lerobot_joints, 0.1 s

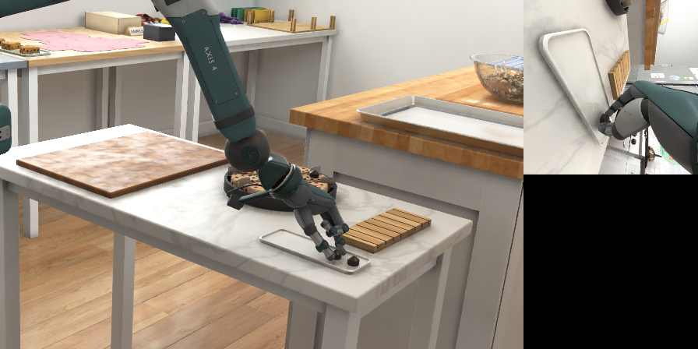R joints 63 59 95 -26 -53, 348 -597 21, -24 -58 -78, 92 -39 0, 7, tips 15 31 124, 15 63 126, 6 43 72. Torso joints 669. Base. Camera -882 -834 534, 91 28 -30, 32 -94 8
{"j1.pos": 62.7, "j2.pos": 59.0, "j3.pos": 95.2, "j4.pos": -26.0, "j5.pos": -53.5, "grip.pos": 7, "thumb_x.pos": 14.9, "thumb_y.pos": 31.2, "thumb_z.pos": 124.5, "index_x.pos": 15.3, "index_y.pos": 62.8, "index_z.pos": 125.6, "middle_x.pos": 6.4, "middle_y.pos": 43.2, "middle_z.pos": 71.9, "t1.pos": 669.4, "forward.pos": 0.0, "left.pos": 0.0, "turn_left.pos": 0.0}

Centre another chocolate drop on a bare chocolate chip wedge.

{"j1.pos": 62.2, "j2.pos": 53.9, "j3.pos": 98.0, "j4.pos": -23.7, "j5.pos": -53.5, "grip.pos": 0, "thumb_x.pos": 15.6, "thumb_y.pos": 37.8, "thumb_z.pos": 123.9, "index_x.pos": 15.5, "index_y.pos": 57.0, "index_z.pos": 124.3, "middle_x.pos": 6.4, "middle_y.pos": 43.4, "middle_z.pos": 69.9, "t1.pos": 669.5, "forward.pos": 0.0, "left.pos": 0.0, "turn_left.pos": 0.0}
